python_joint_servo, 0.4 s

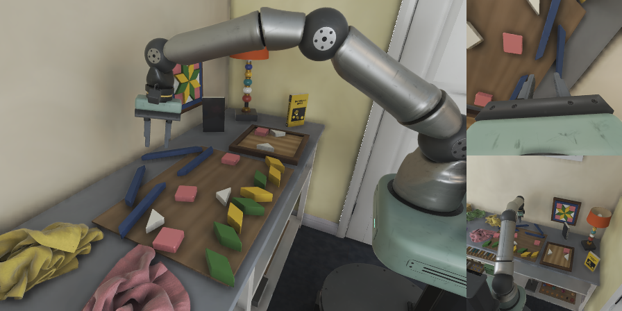R joints -20 52 -7 54 11 68 65, 709 227 144, 9 11 -99, 79 60 14, 38. Torso joints 323. Base. Camera 246 720 446, 38 -80 -46, -90 -44 3
arm.servo_j([-0.356, 0.909, -0.123, 0.934, 0.195, 1.189, 1.143])
arm.gripper.move(0.038)
torso.move(0.323)
base.move(0.000, 0.000, 0.000)

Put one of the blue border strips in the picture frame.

arm.servo_j([-0.401, 1.029, -0.134, 0.737, 0.212, 1.242, 1.289])
